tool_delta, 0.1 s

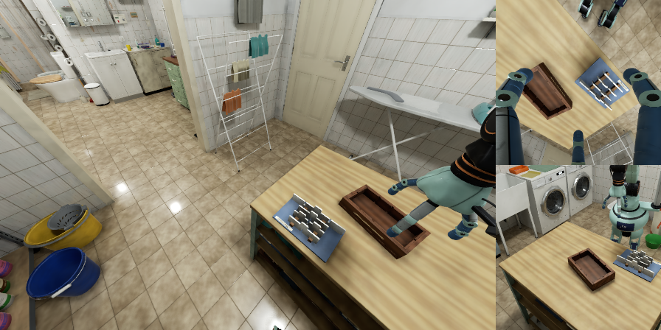R 395 366 197, 0 100 0, -84 0 54, 138, tips 0 -77 147, 67 38 147, -67 38 147. Base. Camera 702, 0 70 72, 100 0 0

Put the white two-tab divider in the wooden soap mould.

R497516519500500518481t500510499i491495499m509495499 B500500500
